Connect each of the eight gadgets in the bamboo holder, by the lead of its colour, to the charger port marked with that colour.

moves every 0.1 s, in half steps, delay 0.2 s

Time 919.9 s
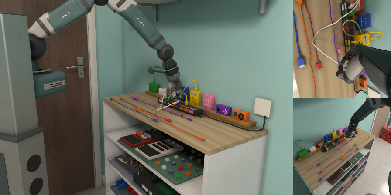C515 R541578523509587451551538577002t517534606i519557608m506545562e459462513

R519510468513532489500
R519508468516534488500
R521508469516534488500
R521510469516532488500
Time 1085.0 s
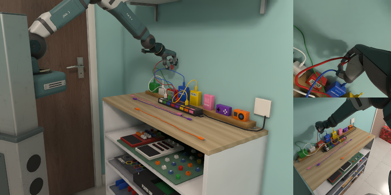C515 R543548603530593520579464550002t518534607i518557608m507545561e446458536

hold
R498502506
R489508526500496500500
R479518544500492500500t501512493i503489493
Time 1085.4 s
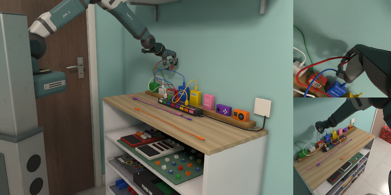C515 R543548603530593520579464550002t518534607i518557609m507545562e446458536

R478532548500492500500
R483542539500494500500i501489493
R492550523499496502500i496490494
R500552508t502511494
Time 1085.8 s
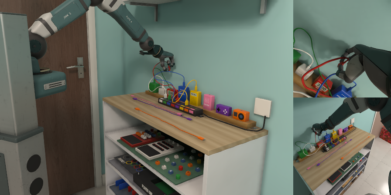C515 R539553611529593521576464554001t517534607i526556608m507545562e447462541

R511550491500502500500
R520542472500506500500
R526532459500508500500
R527522456500508500500
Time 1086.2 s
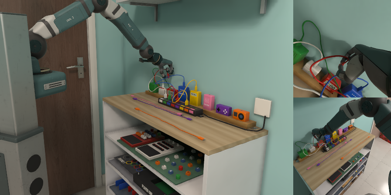C515 R540564612528594520576465554002t517534607i519557609m507545562e451468543

R519514470
R508506488
hold
hold
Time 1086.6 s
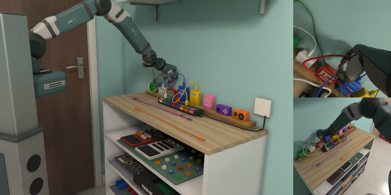C515 R545568605529594519579465551002t517534607i518557609m507545562e454470541

hold
hold
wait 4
R499508502t501513493i502488492
R501518502
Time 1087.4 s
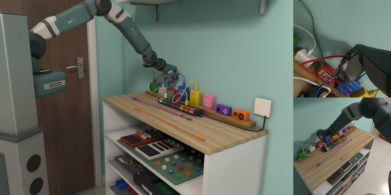C515 R545568604529594519579465551002t518534607i518557609m507545562e454470541

R503524505
R503522505t502513493i495489493
R501520502i494491494
R501516502
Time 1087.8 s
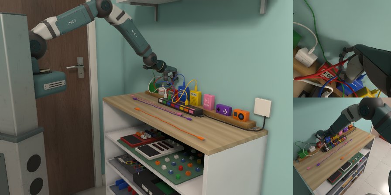C515 R545572605529594519579465551000t515535606i527554608m507545562e455473542

R499512502
R500506500i500487492
R500504500
R500504500
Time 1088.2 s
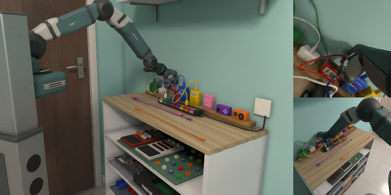C515 R545575606529594519579465551002t516535607i519558609m507545562e456475543

hold
hold
hold
hold
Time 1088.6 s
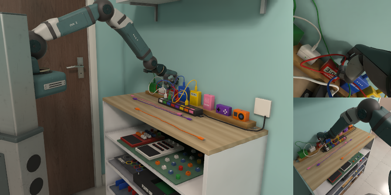C515 R545576606529594519579465551002t516534607i518557609m507545562e456475543

hold
hold
R500494500
R500490500
R500492500
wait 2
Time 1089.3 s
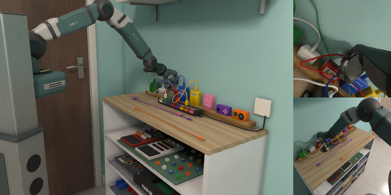C515 R545574606529594519579465551002t516534607i518557609m507545562e455475543

hold
R500502500
R500504500
R500506500
R500506500
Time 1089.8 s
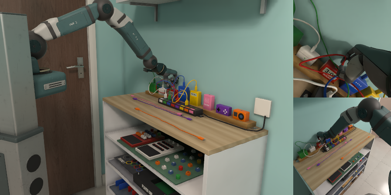C515 R545575606529594519579465551002t516534607i518557609m507545562e456475543

R500506500
R500506500
hold
hold
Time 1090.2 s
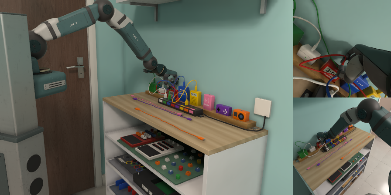C515 R545576606529594519579465551002t516534607i518557609m507545562e456476543

hold
hold
hold
hold
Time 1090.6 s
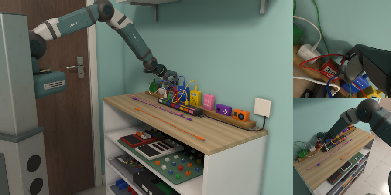C515 R545576606529594519579465551002t516534607i518557609m507545562e456476543

hold
R500498500t503514493i503486491
R498496499
R497494503
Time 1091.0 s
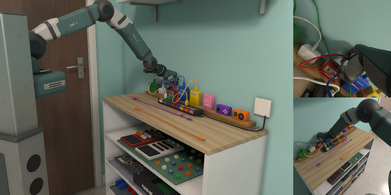C515 R545576606529594519579465551002t516534607i518557609m507545562e456476543

R496494507502500501500
R495496511
R493500510502500501500
R492500512504500501500
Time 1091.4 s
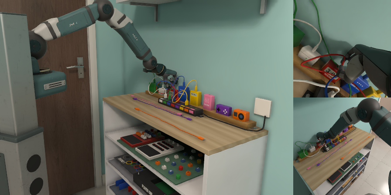C515 R544575607529594520579465551002t517534607i518557609m507545562e455475543

R493500510
R496500507
hold
hold
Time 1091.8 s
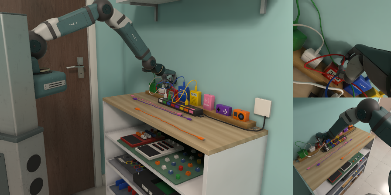C515 R543575609528594522579465550002t517534607i518557609m507545562e455475544

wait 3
R500502500499500502500
hold
R500504500501502502500
R501504498
R501504498499500502500
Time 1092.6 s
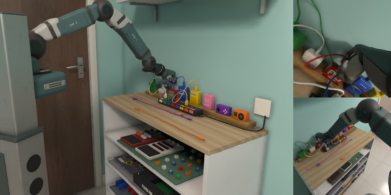C515 R543575609527594521579465550002t517534607i518557609m507545562e455476544

hold
R500504500
R501504498
R501504498500500500500
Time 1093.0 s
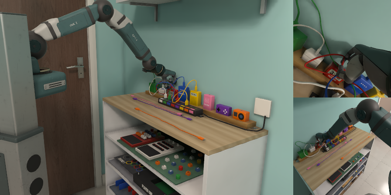C515 R543576609526594521580466550002t517534607i518557609m507545562e455476544

Rt503517490i504483489
Rt503520488i504481487
Rt503522486i505479485
Rt504525483i506477482
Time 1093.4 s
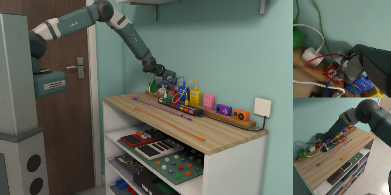C515 R543576608527594521580466550002t517534607i518557609m507545562e455476544

Rt505527481i506475480
Rt505528480i506474479
hold
hold
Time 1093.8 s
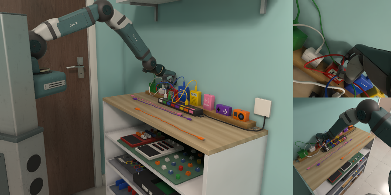C515 R543576608527594521580466550002t517534607i518557609m507545562e455476544

hold
hold
hold
hold
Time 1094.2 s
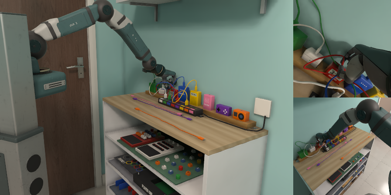C515 R543576609527594521580466550002t516535607i519557609m507545562e455476544

R502504499
hold
R501502496
R501502496499500502500
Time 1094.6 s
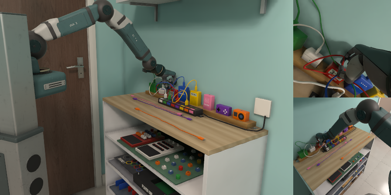C515 R543576608527594521580466550001t516535607i519557609m507545562e455476544

R503502497
R504502495
R502502494500502500500
R502502494
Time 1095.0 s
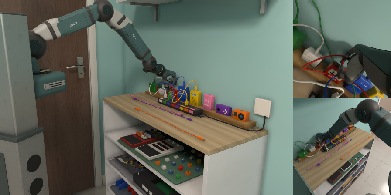C515 R543576608526594521580467550001t516535607i519557609m507545562e455476544

R504502495
R504504495
R504504495499502502500
hold
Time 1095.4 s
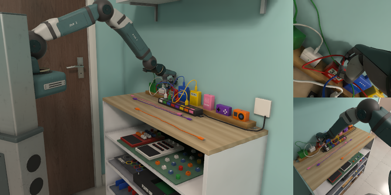C515 R544576607526594521580467549001t516535607i519557609m507545562e456476543

R504504495
R504506495
R502506494
hold
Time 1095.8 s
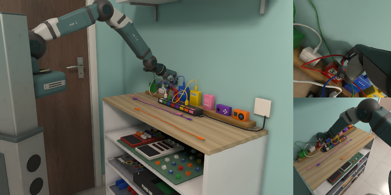C515 R544575607526594521581467549001t516535607i519557609m507545562e456475543

hold
hold
hold
hold
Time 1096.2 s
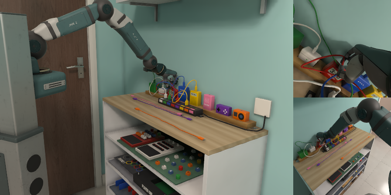C515 R544575606526594520581467549001t516535607i519557609m507545562e456475543

R500508500501502502500
R499508502
R499508502
R499508504502500501500
R499508504504502501500
R499508504503502503500
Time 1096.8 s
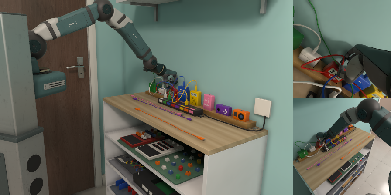C515 R544575607525594521581467548001t516535607i519557609m507545562e456476543

R499508504503502503500
R499506504505504504500
R499506502
hold
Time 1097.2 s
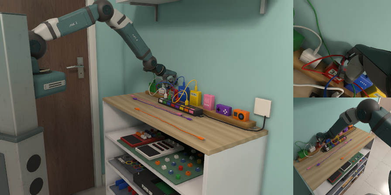C515 R544576608525594523583467546001t516535607i519557609m507545562e456476544

hold
hold
hold
R501504498499500504500
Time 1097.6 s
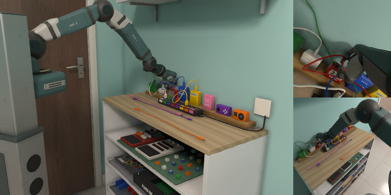C515 R543576608524594524583467545001t516535607i519557609m507545562e456476544

R499504498498502506500
R497504497500502506500
R497502497498502508500
R499502496497502510500
R499502496497502510500
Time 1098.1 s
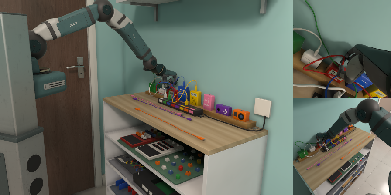C515 R543576608521595524585470544001t516535607i519557609m507545562e455475544

R497502495497502510500
R497504497495502509500
R499504498495502509500
R499504498496500507500
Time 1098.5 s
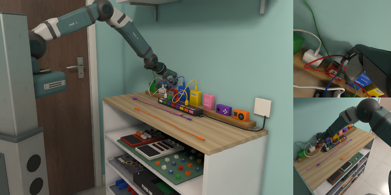C515 R542576607515597521587477543001t516535607i519557609m507545562e455475543

hold
R499506498
R499506498499500502500
hold
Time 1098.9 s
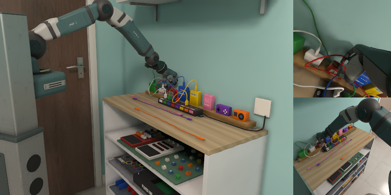C515 R542576607512597519588481544001t516535607i519557609m507545562e455475543

hold
R501506496t506527481i506474479
R501504496499502502500t505523485i505477483
R502504494t504520488i504480486
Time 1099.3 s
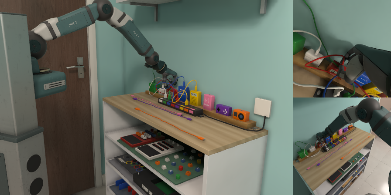C515 R542576607511598519588482543001t516535607i519557609m507545562e455475543

Rt504518489i504482488
Rt503516491i503484490
R504504495t503515492
R504504495499502502500i503485491
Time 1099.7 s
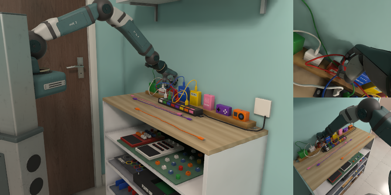C515 R542576607511598519589482543002t517535607i518557609m507545562e455475543

R502504494t502514493i503486492
hold
Rt501513493i503487492
hold
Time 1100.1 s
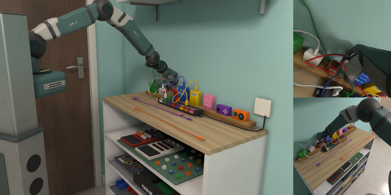C515 R542576606510598519589483542002t518534607i518557609m507545562e455475543

hold
hold
R501504496496498501500t501513494i503488493
R504504495492494500500
R504504495492494498500
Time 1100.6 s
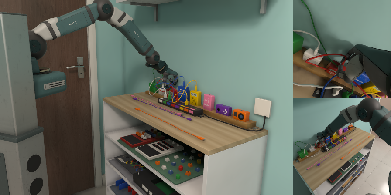C515 R542576606510598518589483543002t518534607i519557609m507545562e455475543

R503504497494494498500
R503502497494494498500
R503502497494494498500
R503504497496496499500
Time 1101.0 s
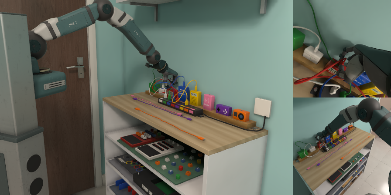C515 R542576605510599513586484548000t517536607i526556609m507545562e456475543

R501504496
hold
hold
hold
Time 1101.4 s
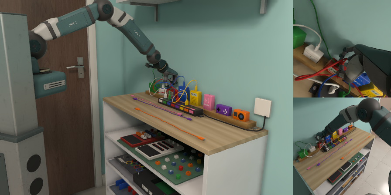C515 R542576605511599512585485550000t517536607i526556609m507545562e456475543

R502504499t502509495i494491495
Rt502508496i494492496
R501504498t502507497i495492496
R500504500t501507497
Rt501506497i501492496
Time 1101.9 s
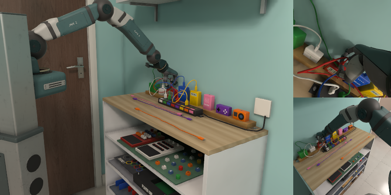C515 R543576605511599512585485550001t517535607i520557609m507545562e456475543

hold
Ri501493496
hold
Rm500500501
